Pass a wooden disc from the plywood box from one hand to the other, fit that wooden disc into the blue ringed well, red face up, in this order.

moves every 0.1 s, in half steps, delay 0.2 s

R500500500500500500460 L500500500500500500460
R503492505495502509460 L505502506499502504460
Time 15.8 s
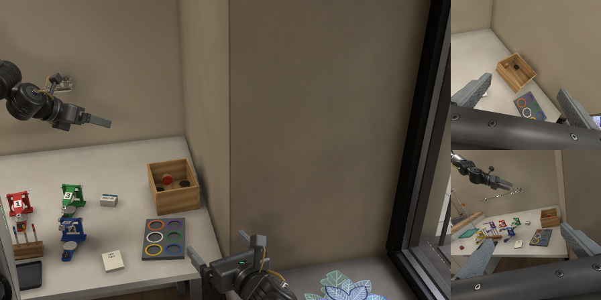C531 R492691478454510588589504546110e489701367 L408681593562556554575478438110e320594563

R504480514487504521460 L511504514499506510460
R507464525476506537460 L517506526499512518460
R508450536467508553471 L526510537496518526460
R504438543460510563500 L532512545495520532471
R494432546456510570500 L533512550492522533500
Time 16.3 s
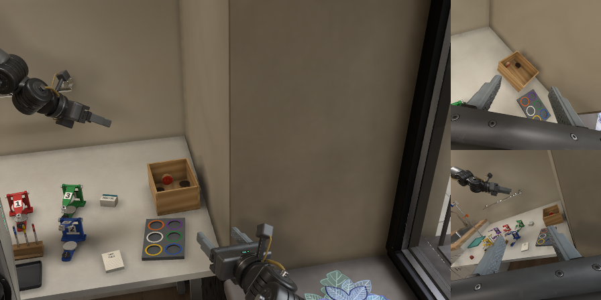C531 R493686481455511588587525542063e490699371 L411682597560562550573484434072e325591563

R484432545453508572500 L534508548492522533500e582474506
R477432543451508571500e522448557 L536506548490522533500e583484510
R470432543450508568500e525438549 L538506547490522533500e571502520
R466436542448510568500e525430547 L538508547490520533500e571512521
R461438545446512567500e524424545 L536506546489520530500e575516523
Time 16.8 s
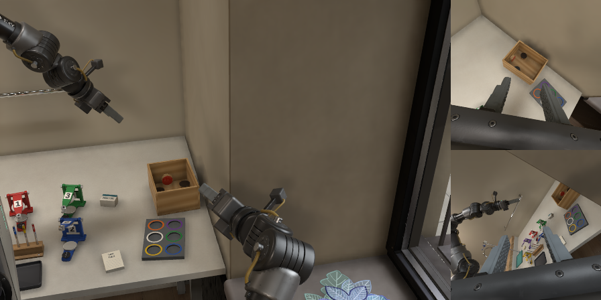C531 R490669493453518586556582513056e496689386 L419684609547581535561498421050e344584565

R459438546444514567500e518420549 L538506547489520530500e582520520
R458440548445516565500e513418552 L539504543487520528500e591522517
R460442550445520563500e505420558 L542504542488520526500e595528516
R462440555445524563500e499416558 L544502541488520526500e603532512
R465442560448528562500e490422566 L544502541486518525500
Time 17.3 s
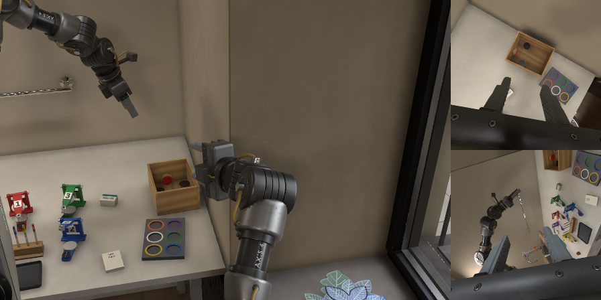C531 R480654505449529581500594467056e501670398 L429686621529594519546504411050e364588570

R470442566452530561500e485424562 L543500538487518523500
R473444567457532558500e478434560 L541496536489518524500
R478454558467528548500e479448556 L534496527490514518500
R482464545476522537500e480464544 L528496519493512515500
R487478528487514521500 L514496510
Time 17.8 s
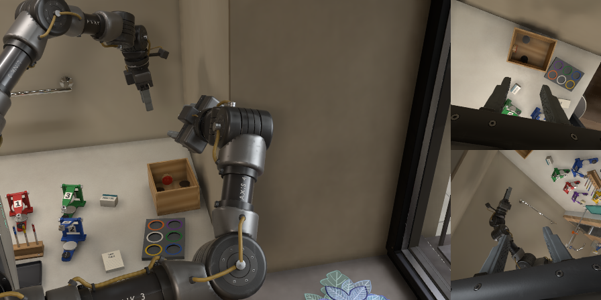C531 R472640521451536580446559440056e498650414 L440686631510599504530501405050e392599571

L505496504499504504500
hold
R501498498502500501500 L501500498500500500500
hold
R500502500
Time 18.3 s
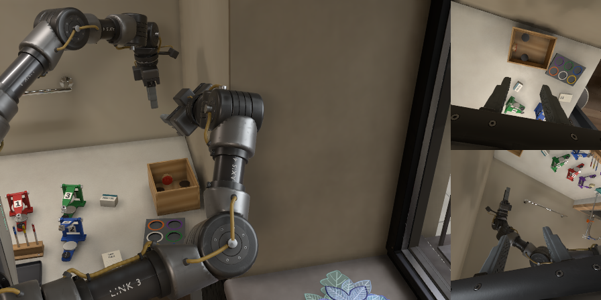C531 R470636526453537581434546441056e495645421 L443685632505600501526500403050e402606571

R500506500e500506500 L498506501e498506499
R501514498e500514500 L498514499e498516499
R501524498e500524500 L498524499e500526500
R500534500e500534500 L502534501e500534500
R500546500e500544500 L500544500e499542502
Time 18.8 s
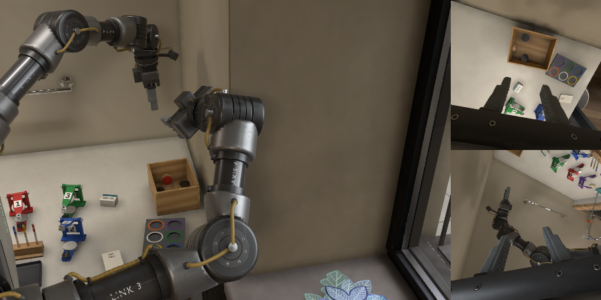C531 R470638526453536581434546441056e495647420 L443688632505600501526500404050e401607571

R500554500e500552500 L501554498e499548502
R500552500e500550500 L500552500e499548502
R500544500e500544500 L500544500e500544500
R499542498e500542500 L500540500e500542500
R499542498e500542500 L501540498e500542500
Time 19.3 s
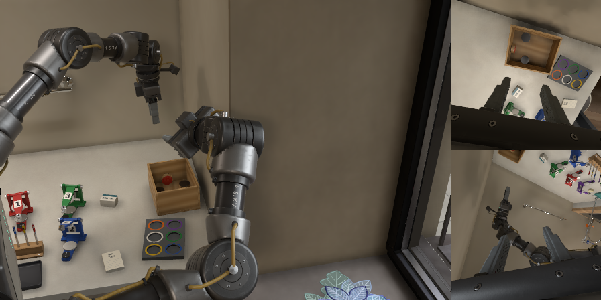C531 R470650526453536581434546441056e495658420 L443700633505600501526500404050e401618571

R501540498e500540500 L499540498e498542499
R500542500e499542502 L500542500e498544499
R500544500e499544502 L500546500e500544500
R498544499e499542502 L500544500e500544500
R500540500e500540500 L500540500e500542500
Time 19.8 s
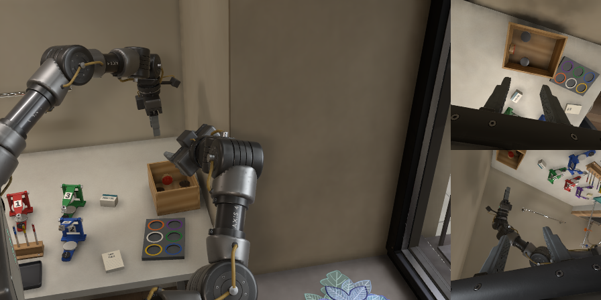C531 R470661526453536581434546441056e495669420 L443710633505600501526500404050e401629571

R501540498e500538500 L501538498e498540499
R501538498e500538500 L499538498e498540499
R498542499e500542500 L500542500e498542499
R500544500e499544502 L500544500e500544500
R500542500e499542502 L500542500e500542500
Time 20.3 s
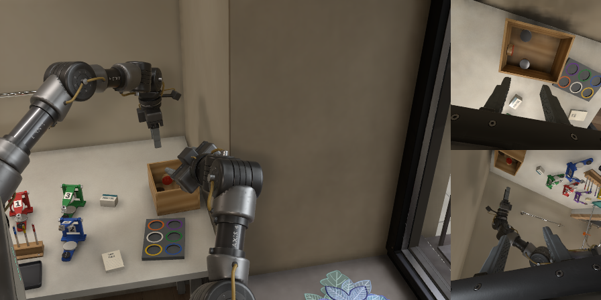C531 R470671526453536581434546441056e495680420 L443721633505600501526500403050e401639571

R500540500e500540500 L500540500e500542500
R499540498e500540500 L500540500e500542500
R499542498e500542500 L499542498e500542500
R500542500e499542502 L501542498e498542499
R500542500e499542502 L500542500e498542499
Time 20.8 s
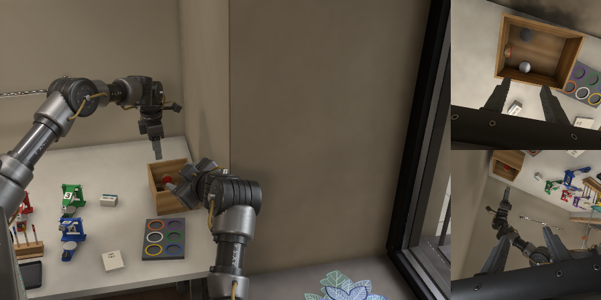C531 R470682526453536581434546441056e495691420 L443732633505600501526500404050e401650571

R500542500e500540500 L500542500e500542500
R501540498e500538500 L500538500e500540500
R501532498e499532502 L500530500e499536498
R500520500e499522504 L500520500e499528498
R498510499 L499510498e499516498
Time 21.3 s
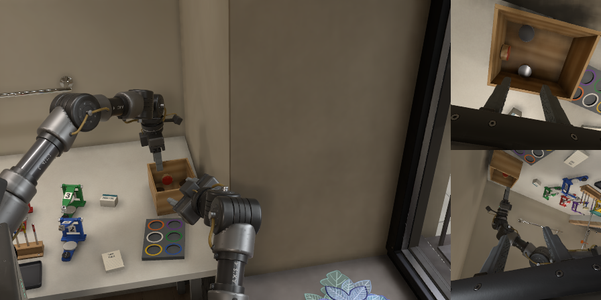C531 R470693526453536581434546441056e495701420 L443742633505600501526500404050e401661571

hold
hold
L500500500
hold
hold
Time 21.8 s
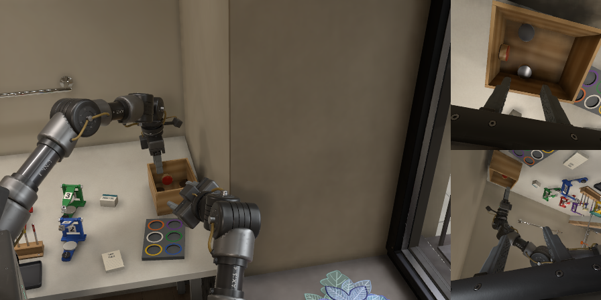C531 R470694526453536581434546441056e495704420 L443744632505600501526500404050e401664570

L498518501
L498538501
L498558501
L500568500
L501574498
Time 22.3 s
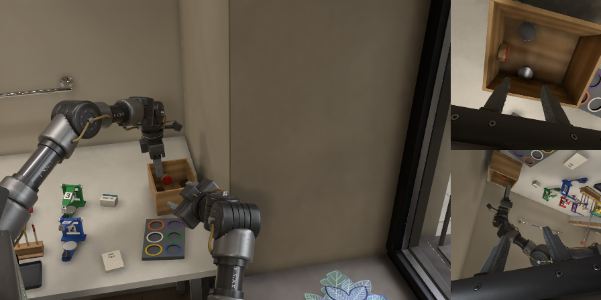C531 R470694526453536581434546441056e495704420 L443749633505600501526500404050e401666571

L500570500
L500556500
L500540500
L500526500
L500516500
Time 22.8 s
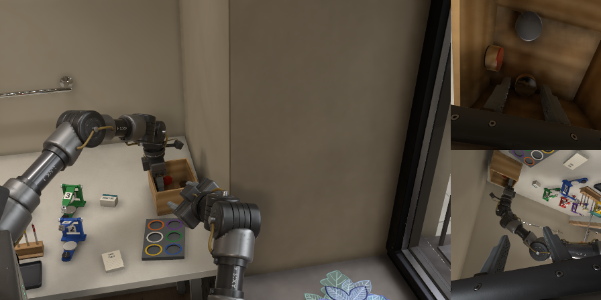C531 R470695526453536581434546441056e495704420 L443766633505600501526500404050e402675575

hold
L500504500
hold
hold
hold
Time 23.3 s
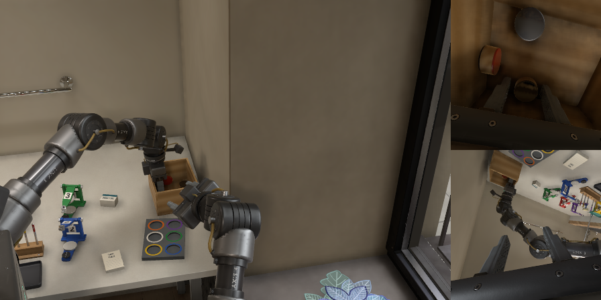C531 R470695526453536581434546441056e495705420 L443769633505600501526500404050e403678575

L499498498500500500460
L499498498500500500460
L500500500500500500460
L500500500500500500460
hold
hold
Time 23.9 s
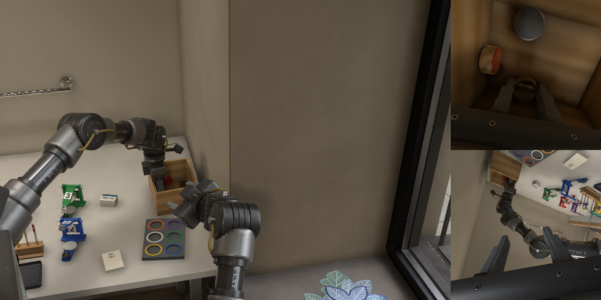C531 R470694526453536581434546441056e495705420 L443769633505600501526500404036e402677575

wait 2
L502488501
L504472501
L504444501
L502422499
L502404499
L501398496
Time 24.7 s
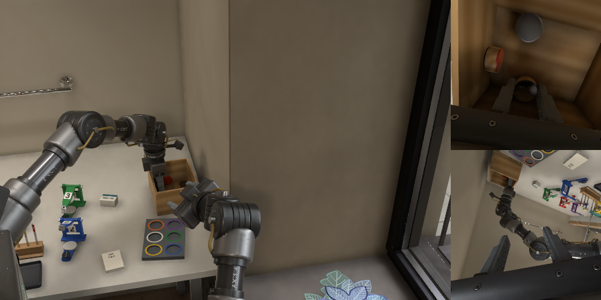C531 R470695526453536581434546441056e495705420 L443763633505600501526500404036e402675574

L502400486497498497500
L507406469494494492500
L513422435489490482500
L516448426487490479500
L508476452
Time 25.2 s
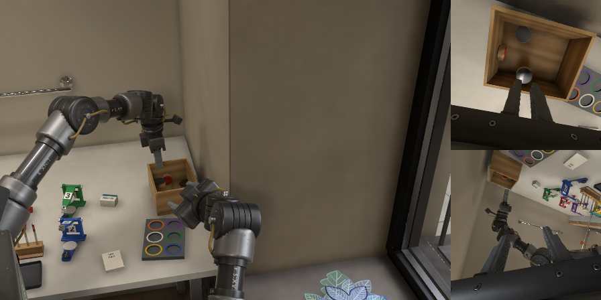C531 R470695526453536581434546441056e495705420 L444739630508600500528498404009e399661569

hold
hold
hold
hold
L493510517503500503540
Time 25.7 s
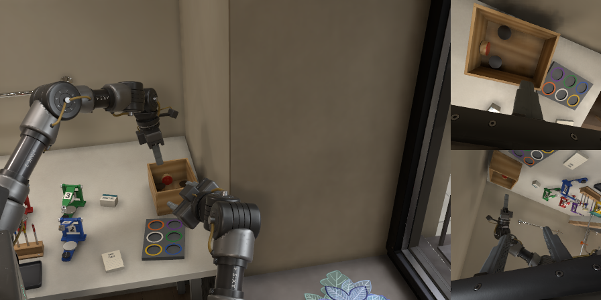C531 R470695526453536581434546441056e495705420 L446733621517598495532490406000e391652568

L488526540506500508540
L483542564509500511540
L482548574511500514532
L483542564509500511500
L486530546508500509500
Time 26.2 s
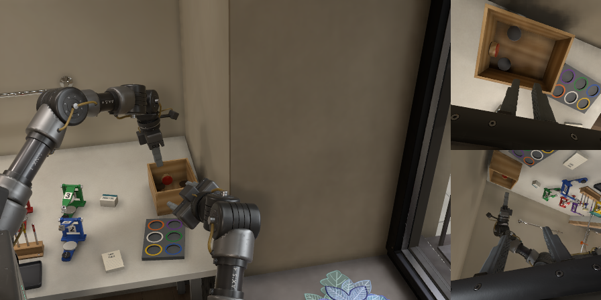C531 R470694526453536581434546441056e495705420 L444737628512599498532495405029e395658569

L490516526
L497504510
hold
hold
hold
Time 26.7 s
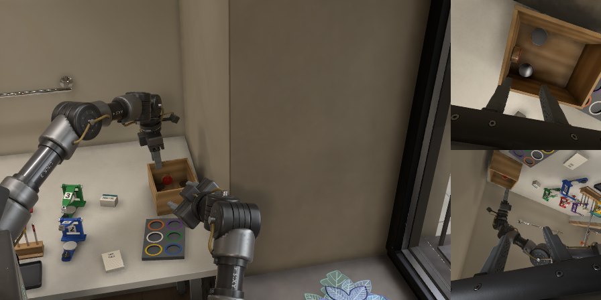C531 R470695526453536581434546441056e495705420 L441744638506600503532501405047e401668572

L500518500
L500538500
L500558500
L500566500
L498572499
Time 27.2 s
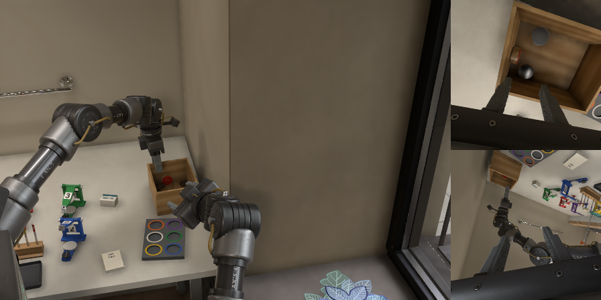C531 R470695526453536581434546441056e495705420 L441749638506600504532501405047e401669573

L501570498
L501556498
L500540500
L500526500
L500516500
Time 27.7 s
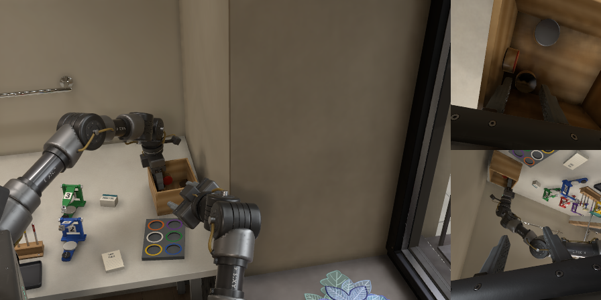C531 R470695526453536581434546441056e495705420 L441765638506600503532501405047e402678576

hold
hold
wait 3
L500500500500500500460
L500500500500500500460
L500500500500500500460
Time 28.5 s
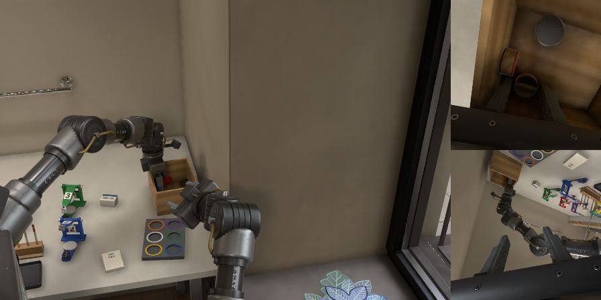C531 R470695526453536581434546441056e495705420 L441768638506600504532501405047e402680576

L501500498500500500460
L501500498500500500490
L500500500500500500490
L500500500500500500490
hold
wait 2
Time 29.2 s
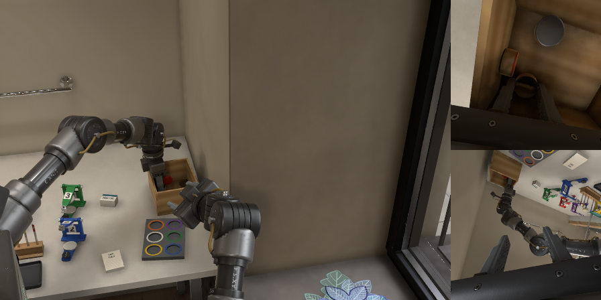C531 R470695526453536581434546441056e495705420 L441768638506600503532501405036e402680577

hold
L500488500
L500472500
L500446500
L499426498
L499410498
L499404498
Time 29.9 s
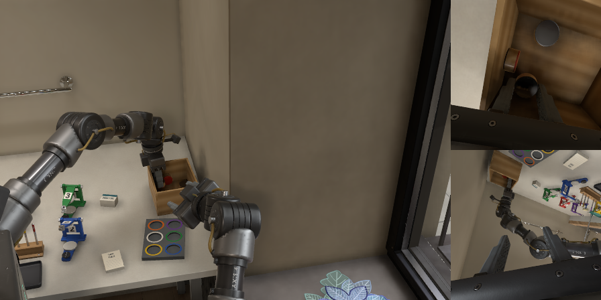C531 R470695526453536581434546441056e495705420 L441761638506600504532501405036e402677576

L501402490499500498500
L503406476498498493500
L507426444493494483500
L512444412485492474500
L515456394482490469500
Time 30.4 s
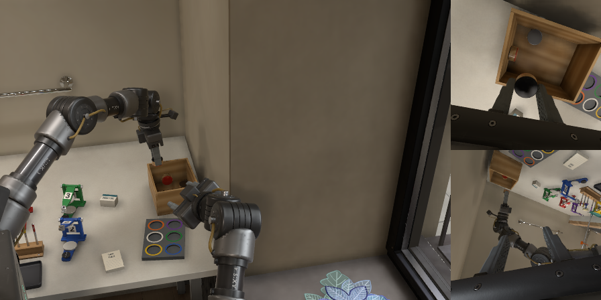C531 R470695526453536581434546441056e495705420 L442738635510599503533499406036e399663571

L519460389482492469500e391454502
L525460390481492471500
L526458393481494471500
L526456393481494471500
L526452393481496471500
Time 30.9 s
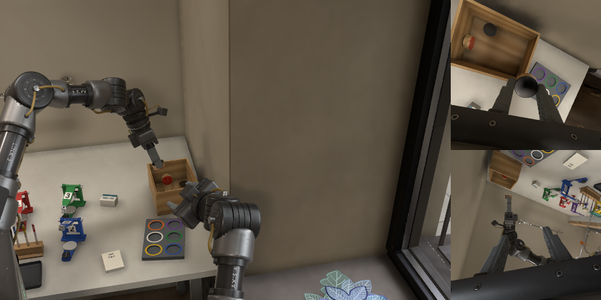C531 R470695526453536581434546441056e495705420 L446727609535593491537477410036e374648569

L526452393481496473500
L527452395481498473500
L527452397483498474500
L525450397482498476500
L522448394482498476500
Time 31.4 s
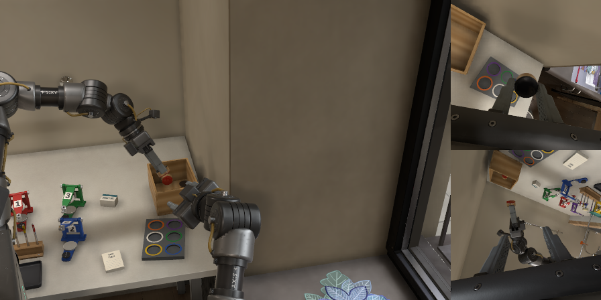C531 R470695526453536581434546441056e495705420 L453715582556580479533456416036e354649571

L519450395484500476500
L517452394486500477500
L517454396485500479500
L516458400485502481500
L511464409486502483500
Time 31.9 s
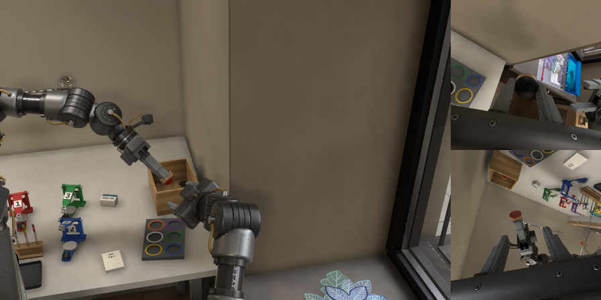C531 R470695526453536581434546441056e495705420 L458702555571564471523440424036e344654573

L507472429489502486500
L505480447493500489500
L502490471
L501496490
hold
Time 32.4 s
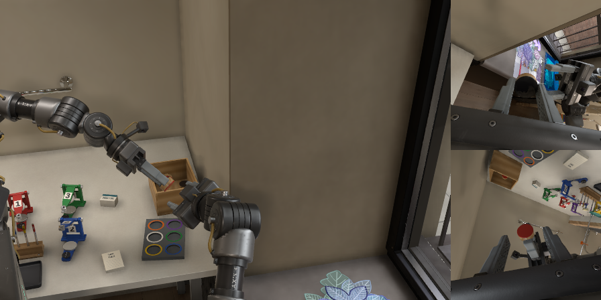C531 R470695526453536581434546441056e495705420 L461695537578552465515431430036e343654573

hold
hold
R490500512
R482502526
R474504538
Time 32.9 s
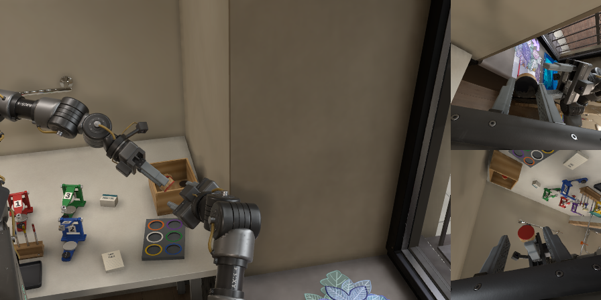C531 R470695526453536581434546441056e495705420 L461695536578552465515430430036e344654573

R470504543
R474506536
R481508528
R490506518500500500500
R492504512
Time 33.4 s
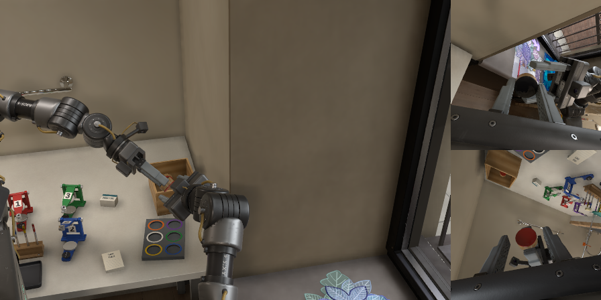C531 R464696535453536581434546441056e491703427 L461695537578552465515430430036e344654573

R496502505
hold
hold
hold
R500500500500500500460
R500500500500500500460
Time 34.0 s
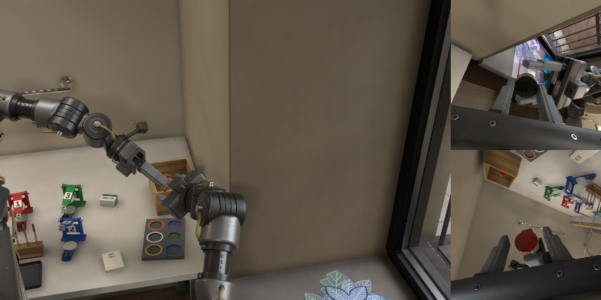C531 R462697537453536580434546441056e490703430 L461695536578552465515431430036e344654573

R500500500500500500460
R500500500500500500460
R500500500500500500490
R498500499500500500490
R498500499500500500490
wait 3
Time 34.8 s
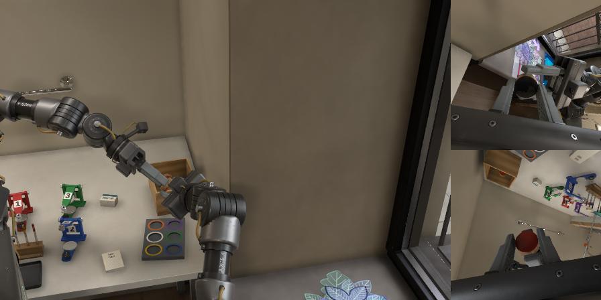C531 R462697538453536581434546441036e490704430 L461695536578552465515431430036e344654573

hold
L500500500500500500524
hold
hold
L501500498
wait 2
L491494503
L474482511
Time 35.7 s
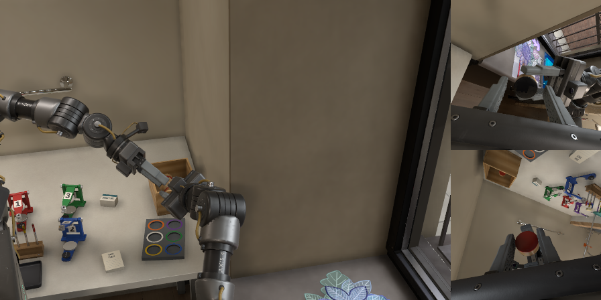C531 R462697538453536580434546441036e489704430 L461695536578552465515431430060e344654573

R501502498502498492500 L454468522
R501506496508494480500 L437458527
R502512494514490460500 L437458527
R504518495519486445500 L449466522
R504526495522482434500 L469480514
